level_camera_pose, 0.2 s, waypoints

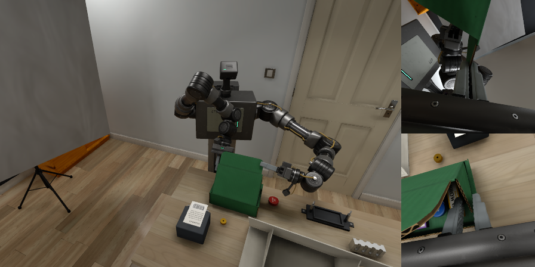R 85 735 790, -23 77 -60, -92 3 39, 16. L 277 650 726, -89 -10 44, -28 -65 -70, 2. Base. Camera 871, -1 55 84, 100 1 0
R521684447477577440408503539016 L569662432411490544472435430002 B500500500

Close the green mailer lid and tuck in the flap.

R520676455484584449407506537016 L570663431411490544472435430000
